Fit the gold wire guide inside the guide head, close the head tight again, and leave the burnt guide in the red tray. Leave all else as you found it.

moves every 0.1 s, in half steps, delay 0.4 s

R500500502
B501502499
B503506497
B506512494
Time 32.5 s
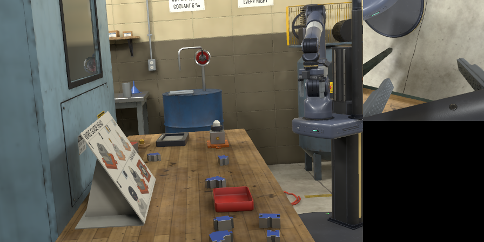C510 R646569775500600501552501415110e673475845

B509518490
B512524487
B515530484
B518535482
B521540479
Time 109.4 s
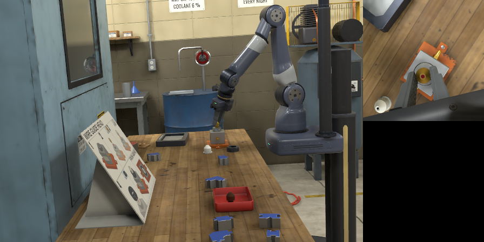C510 R535595783471592527568500573024e604476777

hold
hold
R500484502
R498468500
R493454485496500498500
R487452469493500491500
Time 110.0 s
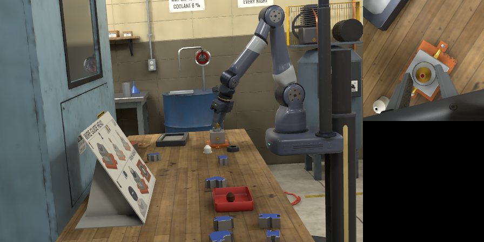C510 R535596783471592526568500573040e603476777

R473468443491500489500
R464490420489500487516
R461510410485500485500
R462522412483500484500
R466540420483500484500
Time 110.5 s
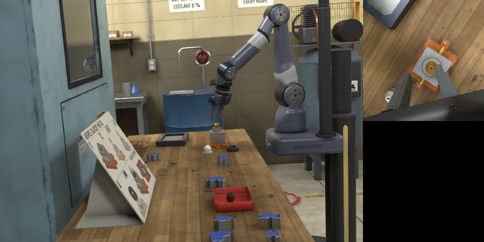C510 R533587778475594523568500573040e609475778

R471556431483500484500
R481568450485500487500
R491570469487500489500
R497556486487500489500
R500538496489500491500
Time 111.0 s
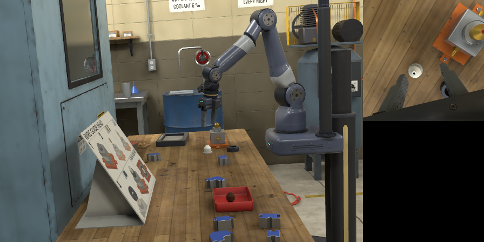C510 R524592754489599511568499573056e593480771

R502520500
hold
hold
hold
hold
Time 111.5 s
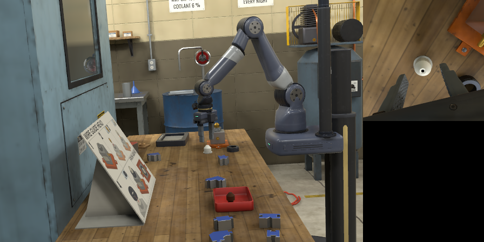C510 R522607748500600500568500573056e577488766

R502498502
R504498502
hold
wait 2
R500510496
R501524492
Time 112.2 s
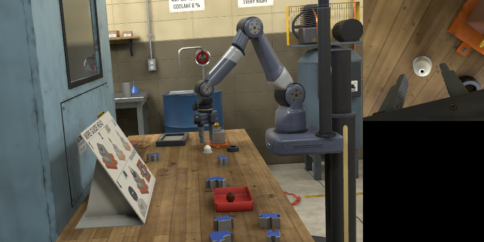C510 R522607748500600500568500573056e577488766

R501536494
R502542498
R502536500
R502524502
R502512502
hold
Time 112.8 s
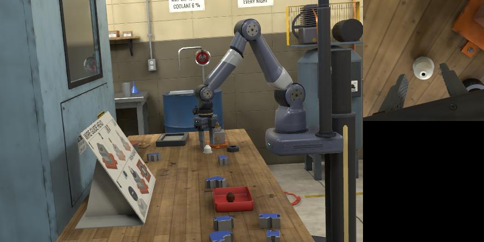C510 R522613747500600500568500573056e574490765

hold
R500498502500500500460
R500498502500500500460
R502498500498500500460
R502498500498500500460
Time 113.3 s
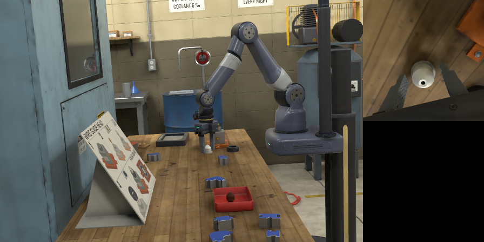C510 R522618746500600500568500573056e570493764

hold
hold
hold
hold
R502484502
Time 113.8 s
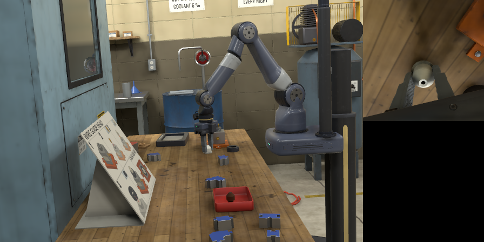C510 R522618746500600499568500573032e570493764

R502468502
R504448504
R505432511
R510416525
R516412540
R524422559
R531438575
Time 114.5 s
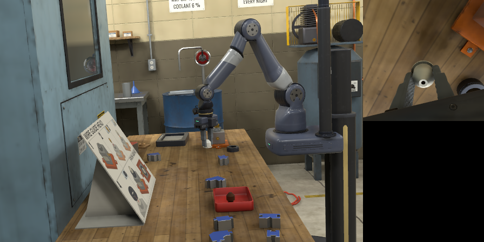C510 R522610747500600499568500573032e574490765

R534456586
R537472590
R537486590502500500500
R534498582
R523508556
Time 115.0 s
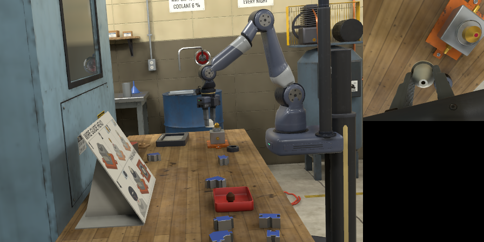C510 R528590762500600499568501573032e591480774

R513516533
R506512517
hold
hold
hold
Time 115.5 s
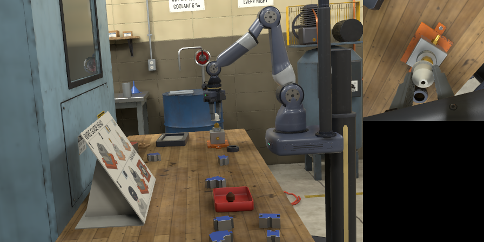C510 R535588781500600499568501573032e600477781

hold
R500500500
hold
R500500500
R500500500
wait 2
R502500500
R502502498
R502506496
R502508498
R502510500
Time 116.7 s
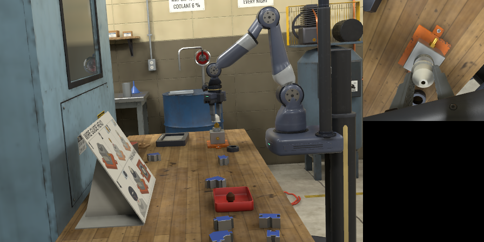C510 R535590782500600500568500573032e600477781

R502510502
R502510502
R500510502
R500510500
R502512500
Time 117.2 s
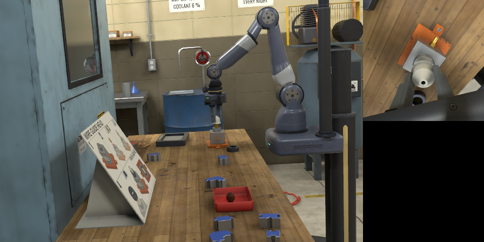C510 R536592782500600500568500573032e599477781

R502512500
R500510500500500500517
R502506500
hold
hold
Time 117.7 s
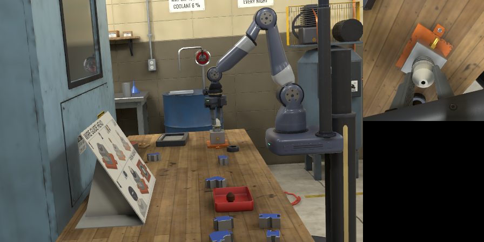C510 R536595782500600500568500573032e596478781

R500498502
hold
hold
hold
R500484500
R500468498
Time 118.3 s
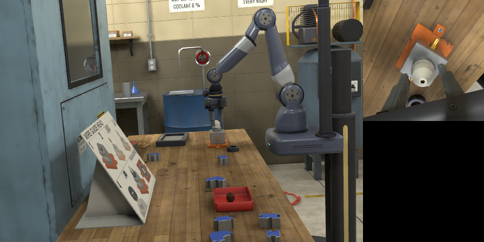C510 R536596782500600500568500573049e595478781

R505450488
R513444473
R524462444
R532490417500500500527
R537510407
R537522409
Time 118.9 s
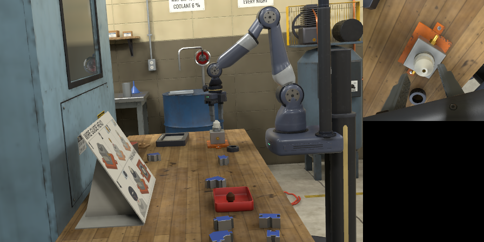C510 R536588780500600500568500573049e600477781

R532542417
R529560428
R521570450
R515574467
R508562485
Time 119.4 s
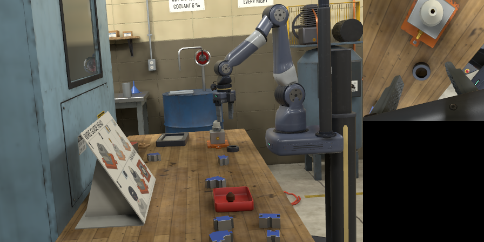C510 R545589758500600501568500573076e607476777

R504542496
R502520500
hold
hold
hold
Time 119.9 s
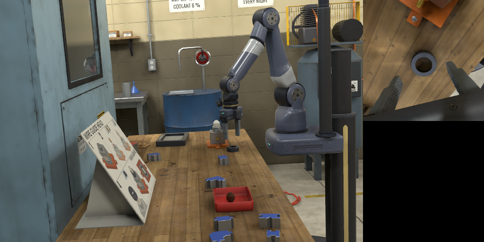C510 R549606748500600500568500573076e595479769

R500500502
R500502502
R502512500
R502526498
R502538500
R502542502
R502536502
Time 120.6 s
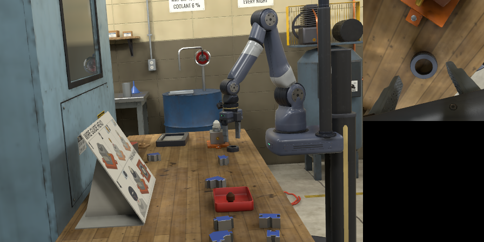C510 R550608748500600500568500573076e593480768

R500524500
R500512500
R500504502
hold
R502498502500500500460
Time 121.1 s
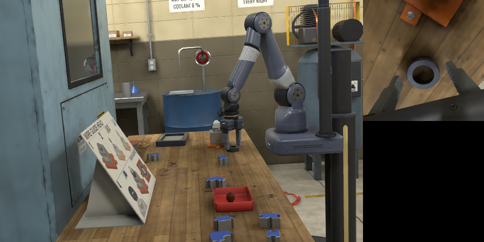C510 R550617747500600500568500573076e585484764

R502498500500500500460
R502500500500500500460
R500500502500500500460
R500498502500500500460
R500498502500500500490
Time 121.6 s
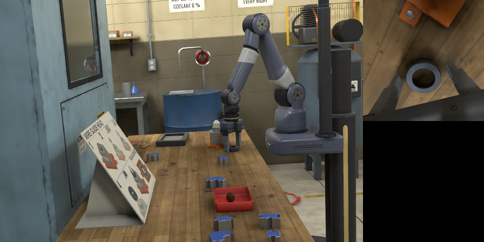C510 R550619747500600500568500573073e583485763

R502498500500500500490
R502498500500500500490
hold
R500498502
hold
hold
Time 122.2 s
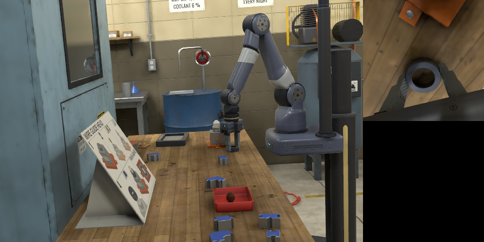C510 R550619747500600500568500573053e583485763

hold
R500486502
R500470502498498500500
R500452502498494500500
R499436506500490500500
R497420512500486500500
R492410521500484500500
R486410537500482500500
R481418550500480500500
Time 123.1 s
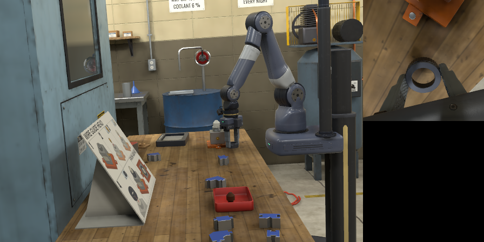C510 R550613747500600499567500574053e588482766

R476434564502480500500
R471452575502480500500
R465470587500480500500
R465488589500482500500
R468508581502482500500
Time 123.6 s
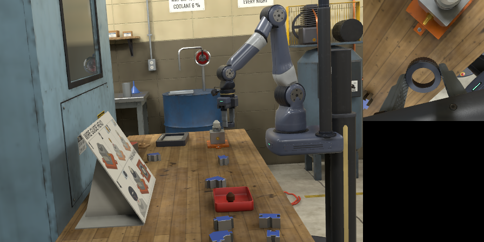C510 R547591755500600499554501584053e606476776

R473524568502482500500
R486532543502486500500
R494532520502490500500
R499520506
R500506500500498502500
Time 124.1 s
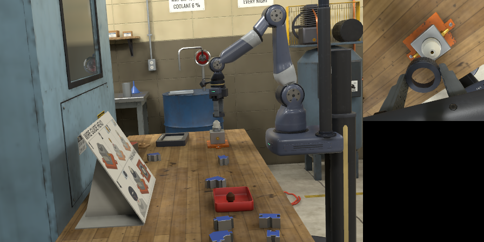C510 R538584776500600499538501592053e605476780

hold
hold
R502500500
hold
R502502500
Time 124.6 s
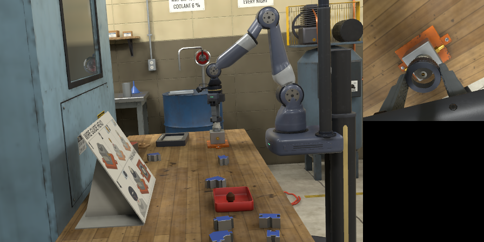C510 R535590782500600500531500595053e599477781

R502506500
R502510500
R502510500
R502510500
R500510502
R500510502
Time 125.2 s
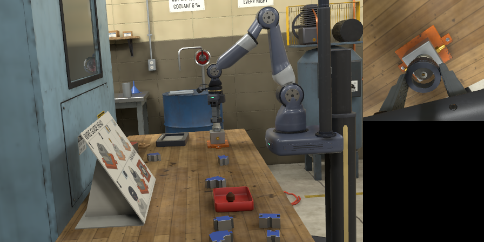C510 R536591782500600500531500595053e599477781

R502510500
R502510500
R502510500
R502510502
R500510502
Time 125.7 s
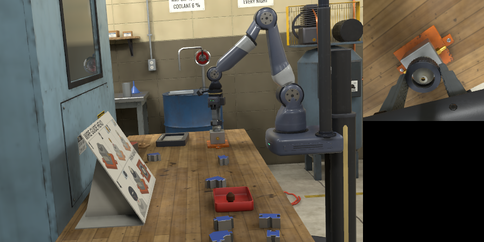C510 R536595782500600500531500595053e597478781

R500508500
hold
hold
hold
R500498498500544500500
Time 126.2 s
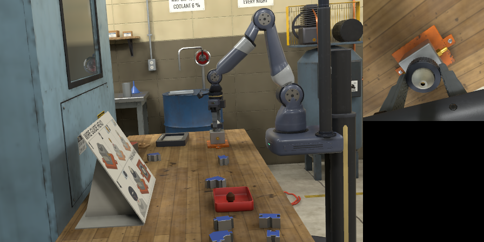C510 R536598782500600500531500595053e594479781

R500498498498590500500
R500498498498610500500
R500498498498610500500
R500498498498608500500
R498498498498610500500
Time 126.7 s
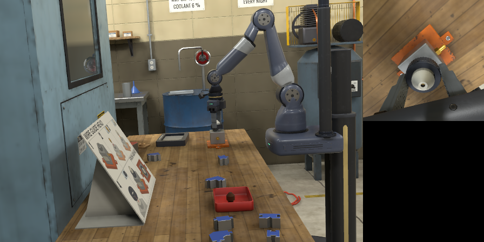C510 R536598782500600500550500586053e594479781

R498498498498612500500
R498498498498610500500
R498498498498610500500
R498498498498610500500
R498498500498610500500
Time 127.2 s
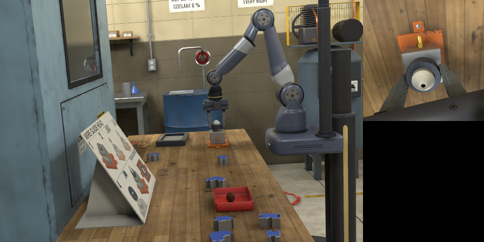C510 R536598782500600500600500502053e593479781

R498498500498610500500
R498498500500610502500
R498498500500610502500
R498498500498610502500
R498498500500610502500
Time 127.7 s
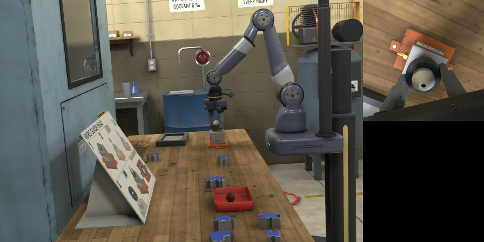C510 R535598782500600500555500416053e593479781

R500498500500610500500
R500498500500610502500
R500498500500610502500
R500498500500608500500
R500498500498608500500
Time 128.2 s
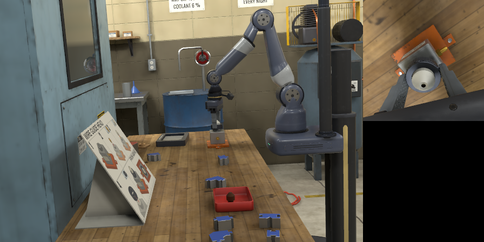C510 R535598782500600500458501409053e593479781

R500498500498610500500
R500498500500610500500
R500498500500608500500
R500498500500608500500
R500498500500608500500
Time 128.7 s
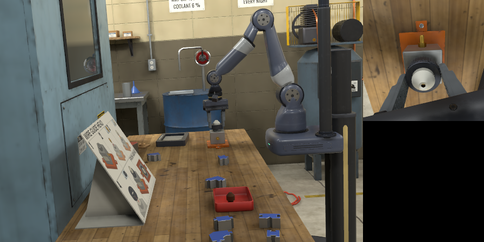C510 R536599782500600500401501489053e593479781

R500498500500608500500
R500498498500602500500
R500498500500564500500
R500498500500524500500
hold
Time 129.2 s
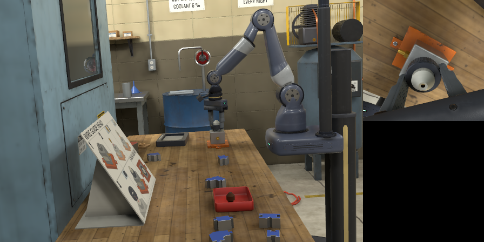C510 R536599782501600500438500579053e593479781

hold
R500498500500500500511
hold
hold
hold
R502500500500492500500
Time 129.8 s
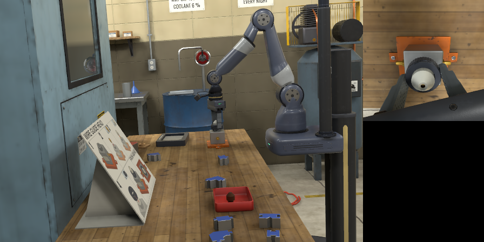C510 R536599782500600500473500596053e593479781

R502500500500454500500
R502500500500414500500
R502498502500396500500
R500498502500394500500
R500500502500392500500
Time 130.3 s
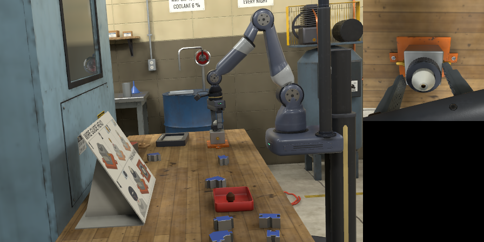C510 R536598782500600500471500596064e593479781

R500500500500392500500
R502500500500392500500
R502498500500392500500
R500498500500390500500
R500500500500392500500
